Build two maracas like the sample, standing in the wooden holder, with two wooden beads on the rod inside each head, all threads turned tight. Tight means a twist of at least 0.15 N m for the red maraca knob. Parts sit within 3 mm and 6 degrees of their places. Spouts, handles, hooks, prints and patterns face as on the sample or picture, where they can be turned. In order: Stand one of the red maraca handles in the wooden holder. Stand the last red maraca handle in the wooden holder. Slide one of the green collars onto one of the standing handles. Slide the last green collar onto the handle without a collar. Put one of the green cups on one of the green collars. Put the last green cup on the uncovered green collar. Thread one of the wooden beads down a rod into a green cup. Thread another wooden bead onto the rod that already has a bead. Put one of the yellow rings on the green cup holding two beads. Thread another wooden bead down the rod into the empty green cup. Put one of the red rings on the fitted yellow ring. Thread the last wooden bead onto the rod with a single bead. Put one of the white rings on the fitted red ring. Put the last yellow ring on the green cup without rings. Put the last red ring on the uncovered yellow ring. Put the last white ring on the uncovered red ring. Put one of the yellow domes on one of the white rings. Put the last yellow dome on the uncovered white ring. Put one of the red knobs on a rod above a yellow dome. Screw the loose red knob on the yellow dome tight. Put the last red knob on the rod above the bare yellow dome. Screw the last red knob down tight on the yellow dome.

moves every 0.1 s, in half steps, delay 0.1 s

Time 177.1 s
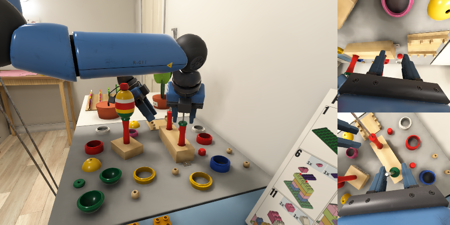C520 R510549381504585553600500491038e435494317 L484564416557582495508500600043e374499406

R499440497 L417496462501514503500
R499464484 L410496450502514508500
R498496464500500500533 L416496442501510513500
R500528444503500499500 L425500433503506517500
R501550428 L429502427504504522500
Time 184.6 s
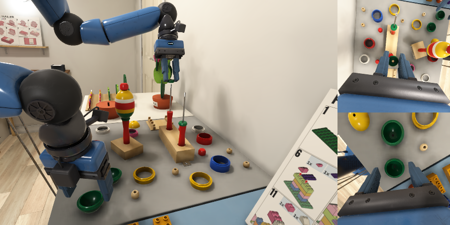C520 R458572327502597525600500491071e381495299 L501525406511591459403500475026e418488415

L501508498
L500510500
L499510502
L499510502
L500506500
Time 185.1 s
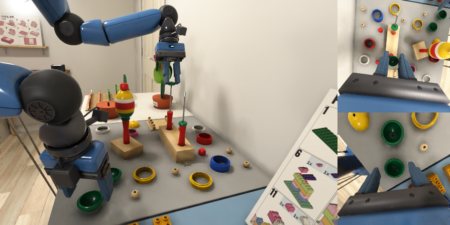C520 R458572327502597525600500491071e381495299 L502528405511591459403500475026e418488415

hold
hold
L498520499
L498542499
L500558500
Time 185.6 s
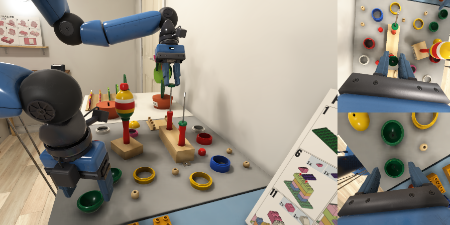C520 R458572327502597525600500491071e381495299 L502530405511591459403500475026e417488415

R500502500 L500566500
R500512500 L499568502
R500524500 L499564502
R500526500 L500548500
R499524502 L500532500
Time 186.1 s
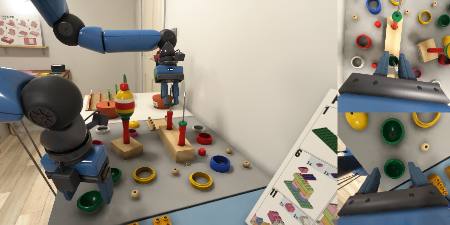C520 R458575327502597525600500491071e381495299 L501548405511591459403500475026e417489414

R500514500 L498514499
hold
L500500500
R500500500500500500475 L500500500500500500512
hold
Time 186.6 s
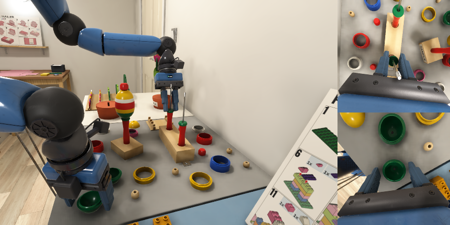C520 R458578327502597525600500491071e382495299 L501552405511591459403500475026e417488414

hold
R500498500
hold
L500500500
hold
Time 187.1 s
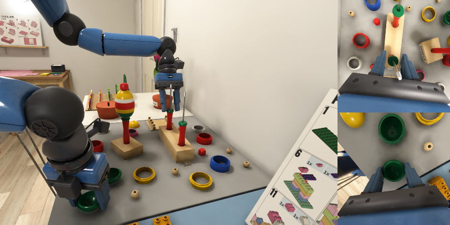C520 R458578327502597525600500491053e382495299 L501553405511591459403500475038e417489414

hold
hold
R500500500500500500490
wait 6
R500482500 L500478500
R504462505 L500454500
R516450519 L499428502
R530444533 L497410501499500502533
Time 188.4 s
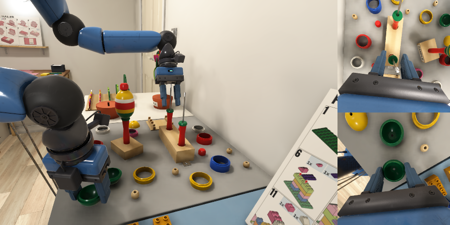C520 R459573328502597525600500490053e382495299 L501546405511591459403500475038e417489414

R544438545 L494406505497500501500
R553438554 L488420511494500498500
R557438559 L477454518493500500500
R555438558 L468494524493500500500
R555438558 L465540527491500499500
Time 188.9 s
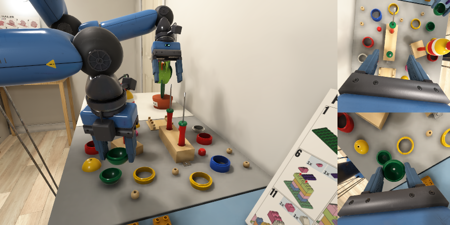C520 R471558340502597525600500491053e394498299 L498527408512589457403500474071e415489416

R555438558 L466574528490500498500
R554438559 L471590524490500498500
R555438558 L475596519490500498500
R556440556 L479598517491500496500
R555440558 L480594515492500497500
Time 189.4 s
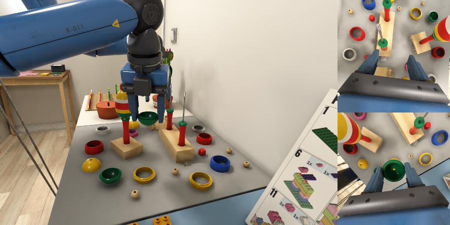C520 R488539357502597525600500491053e414499307 L489549415514584447403500474071e407493418

R555438558 L485574511
R555440558 L489550509498500499500
R557446559 L494526505
R555452558
R545470548
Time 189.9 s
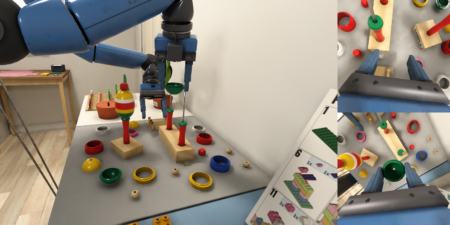C520 R504523374502597525600500491053e435494319 L486564417514582444403500475071e408492420

R534492536501500498500
R519510518
R507520505
R500516500
hold
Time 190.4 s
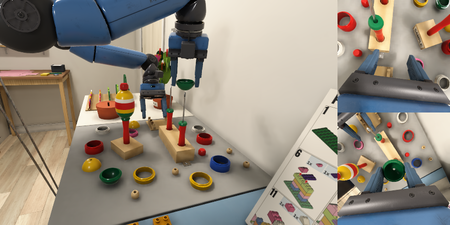C520 R510524380502597526600500491053e443490325 L486564417514582445403500475071e408492420

hold
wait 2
R500502500
R503506499
R503508499
R500508500
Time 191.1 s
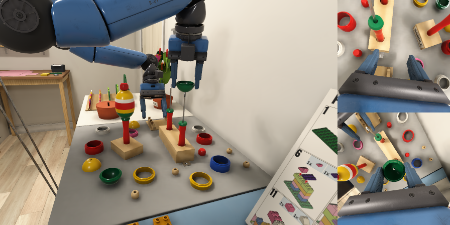C520 R510525380502597526600500491053e443490325 L486564417514582445403500475071e407492420

R500510500
R500508500
R498504499
hold
hold
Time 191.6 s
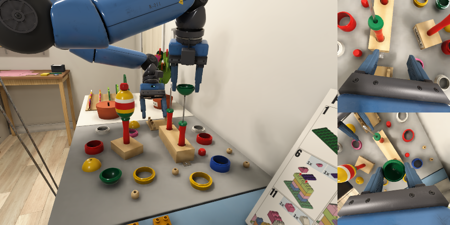C520 R510527380503597526600500491053e443490325 L486564417514582445403500475071e407492420

hold
R500518500
R500538500
R500552500
R500560500
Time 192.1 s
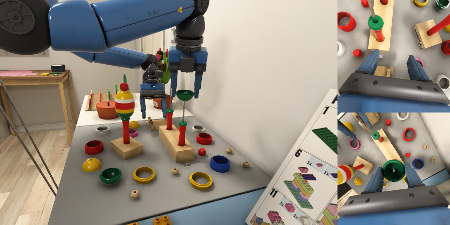C520 R510531380502597526600500491053e442490324 L486564417514582445403500475071e407492420

R500562500
R498558499
R498544499
R500528500500500500513
R500514500
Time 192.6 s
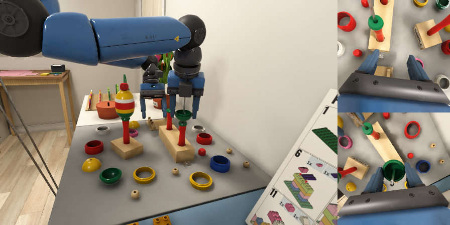C520 R510547380502597526600500491053e440491323 L486564417514582445403500475071e407492420

R500504500
hold
hold
hold
R500478500 L488484492503504499500
R498458499 L476468481506506502500
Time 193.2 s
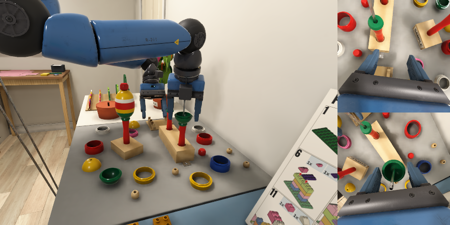C520 R510549380502597526600500491066e441491324 L486564417514582445403500475071e407492420

R499454494 L463450469508510503500
R499458484503500499469 L454436461510512502500
R499472463510500500500 L450428456510512502500
R497492437518500498500 L450424453510512502500
R499504417526500498500 L455424449510512502500
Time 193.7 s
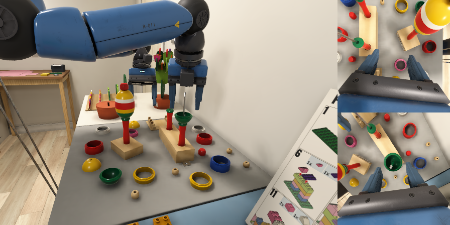C520 R510538374503595531600500491052e439492321 L475547408508587452401500484071e395497413

R501508408531500497500 L459428443510512502500
R499510410531500497500 L466434433512508504500
R499512417528500498500 L474442426513506502500
R501510435518500498500 L487460418513504502500
R499506456510500500500 L495480409513500502500
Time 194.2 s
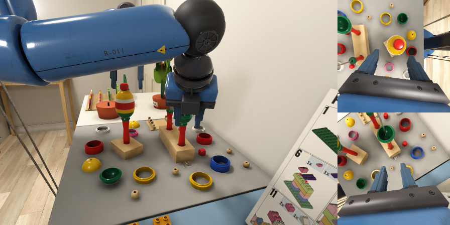C520 R510540352505584554600500491035e428497307 L466530392504592461400501492071e387498408

R499504477 L505504406513496502500
R500502493 L508528408510494502500
L503548415509492501500
L500560422507490500500
L496570429504490501500
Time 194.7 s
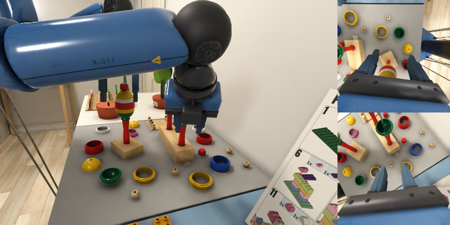C520 R510541346505582557600500491035e427497305 L466535365503597474401500487071e389498403

L493578437503490499500
L490584444500488500500
L490588452498488499500
L490590462498492499500
L492588473497494501500
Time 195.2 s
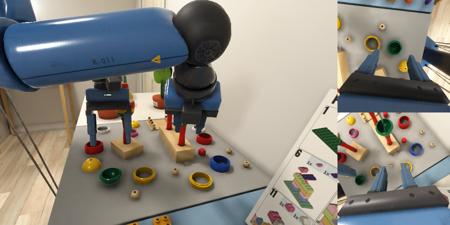C520 R510541346505582557600500491035e427497305 L464555350505597477403500478071e389498399

L496572488496496499500
L499550497
L500526500
L499508502
hold
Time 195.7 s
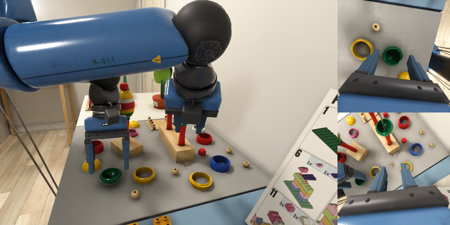C520 R510541346505582557600500491035e427497305 L463572346506597475403500475071e390498398

hold
L500512500
L500526500
L500528500
L497524501
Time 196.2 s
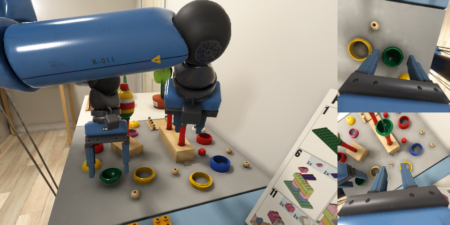C520 R510541346505582557600500491035e427497305 L463576346506597475403500475071e391497398

L497514501
R500498500
L500500500
L500500500500498500475
hold
hold
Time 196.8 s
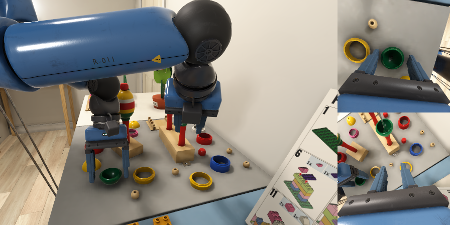C520 R510541346505582557600500491035e427497305 L462578347506597475403500474071e392497397

hold
hold
hold
hold
hold
R488512496498500499500 L500478500500500500490
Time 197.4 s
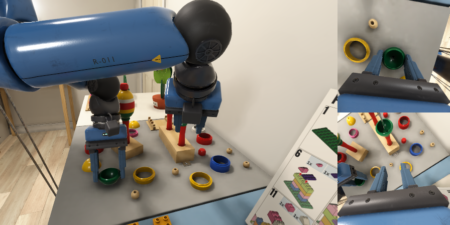C520 R510541346505582557600500491035e427497305 L462578347507597475403500474053e391497398

R472524491496500499500 L502454501
R457538485489500502500 L502430504
R446548480482500502500 L504410508500496500500
R437556478477500501500 L509406516502492501500
R434558476474500502500 L513410524502490501500
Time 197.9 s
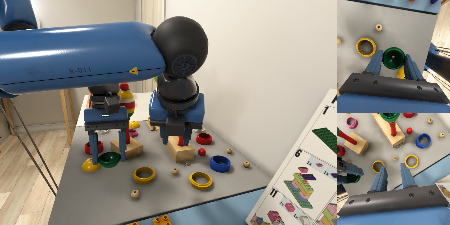C520 R501549343505586550600500491035e419499305 L463563347507596475404500473053e388498399

R434560476473500503500 L520414534500490500500
R437560476474500502500 L526416543500488500500
R444560478479500502500 L534422553500488500500
R455556484484500501500 L540432562502488501500
R474548492 L544444570502488501500
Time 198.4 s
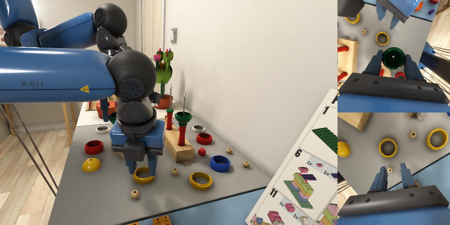C520 R485564337503595531600500491035e405499303 L468542356510597476407500464053e390498400

R491538496 L548454575500488500500
R498520499 L552462580500488500500
R500506500 L554468584500486500500
L553472585500486500500
L553474585502488501500
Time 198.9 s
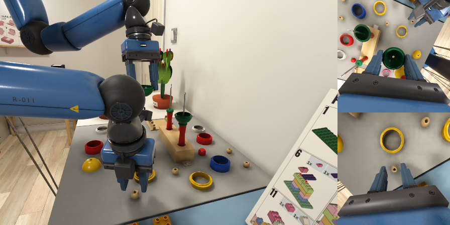C520 R480574335503597526600500491035e403499303 L483527379512596477412500452053e400496403

L554476586503488499500
L553478585501490498500
L547484576501492498500
L537492562
L523508538
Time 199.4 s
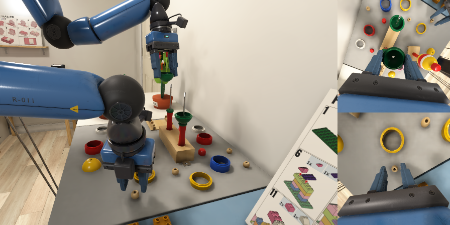C520 R480574335503597526600500491035e403499303 L497521402514597478417500444053e413491409

L509518516
L502512504
L500504500
hold
hold
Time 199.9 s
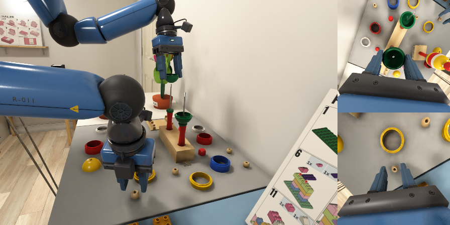C520 R480574335503597526600500491035e403499303 L501524407515597479418500443053e416489411

hold
L502498501
L503500502
L502504501
L500506500
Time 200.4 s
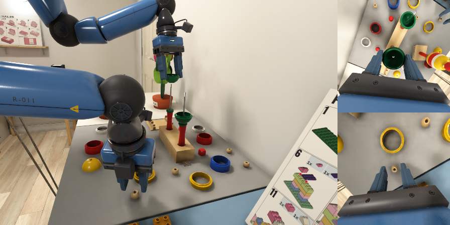C520 R480574335503597526600500491035e403499303 L501524408515597479418500443053e416489411

L500508500
L500510500
L500510500
L500508500
hold
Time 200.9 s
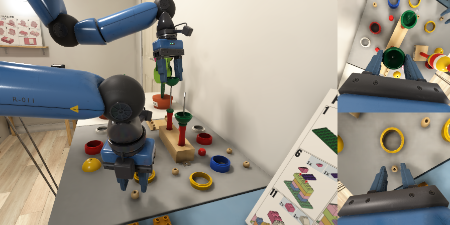C520 R480574335503597526600500491035e403499303 L501527408515597479418500443053e416490411

hold
hold
L500518500
L500538500
L497552501
R500502500 L497560501
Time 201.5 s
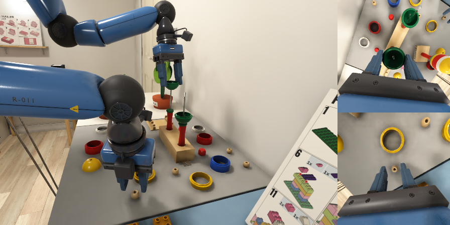C520 R480574335503597526600500491035e403499303 L501531407515597479418500443053e415490411

R500512500 L500562500
R500522500 L500558500
R500526500 L500544500
R500522500 L500528500
R500512500 L500514500
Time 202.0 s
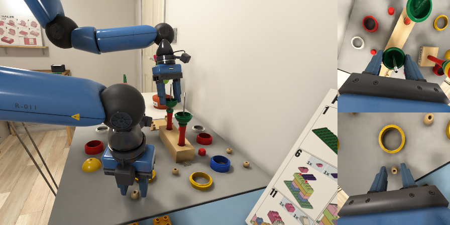C520 R480578335502597526600500491035e404499303 L501547408515597479418500443053e413491411

hold
R500500500
R500500500500500500465 L500500500500500500513
hold
hold
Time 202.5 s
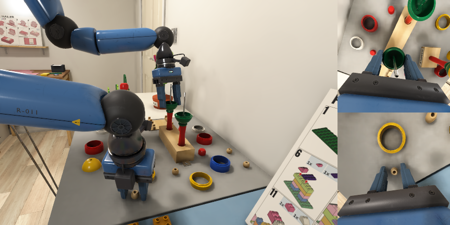C520 R480580335503596526600500491035e405499303 L501549408515597479418500443053e413491411

hold
hold
hold
hold
hold
hold
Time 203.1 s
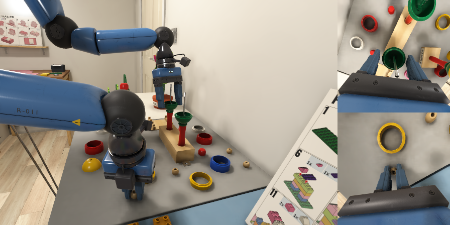C520 R480580336503596526600500491017e405499303 L501549408515597479418500443066e413491411

hold
R500478500 L500482500
R502454504 L499462502
R506436512499502502500 L496452502
R512424521499506502500 L493452507497498501500
R522416535500510500500 L480458525494494498500
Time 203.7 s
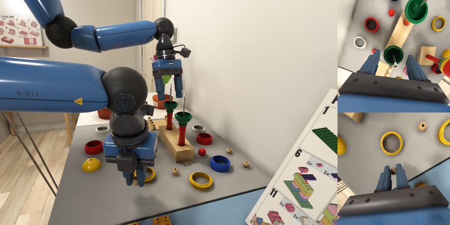C520 R482569337503597526599500489017e403499303 L501540408515597479418500443066e413491411

R532418549500514500500 L465466544490490493509
R538422558500516500500 L450474558486488488500
R539426563500516500500 L446476567485486487500
R543428568500516500500 L447478566485484487500
R545432568500516500500 L452480559486486488500
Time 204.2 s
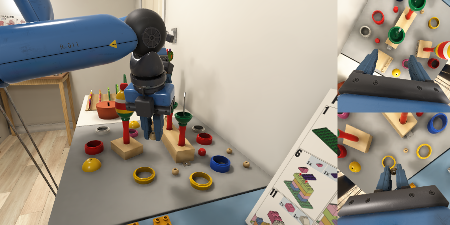C520 R490549350506597525597500477017e412499306 L491532420525593471424500435075e402495415

R547436569502516501500 L461484546490490493500
R547438569502516501500 L474490531
R547438569500516500500 L487496515500498500500
R547440569501514498500 L497498505
R540450562501510498500 L500500500500500500500
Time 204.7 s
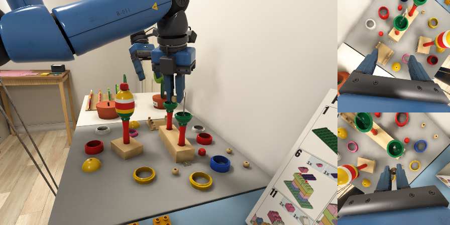C520 R504530371510597523592500461017e431495317 L482529432533588467429500429075e394497416

R531466550500506500500 L500500500
R518490530
R508510513
R502512504
hold
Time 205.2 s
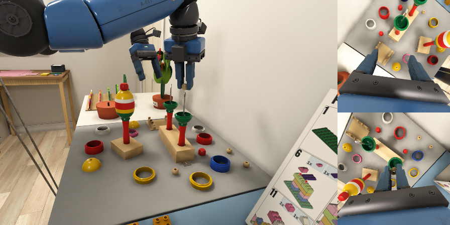C520 R510526381511597523590500457017e440491325 L482529432533588467429500429075e394497416

hold
hold
hold
R503500499
hold
R501502498
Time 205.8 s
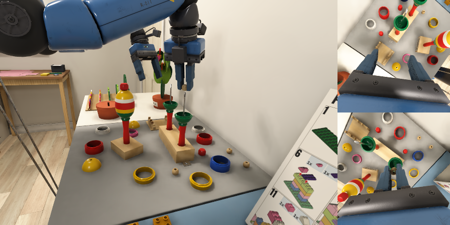C520 R510526381511597523590500457017e440491325 L482529432533588467429500429075e394497416

R501506498
R500510500
R500510500
R500510500
R498508499
